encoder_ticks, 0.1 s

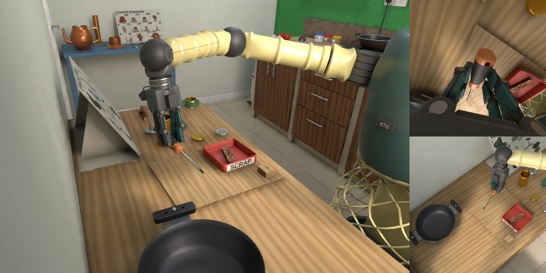R joints 101 37 86 79 109 90 114, 867 -170 123, -7 20 -98, -95 -31 0, 33. Torso joints 481. Base. Camera 1088 576 531, -36 -81 -46, -92 40 0
3196,2468,3027,2941,3290,3067,3346,33,481,0,0,2048

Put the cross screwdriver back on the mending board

3164,2528,3031,3001,3311,2982,3464,0,481,0,0,2048
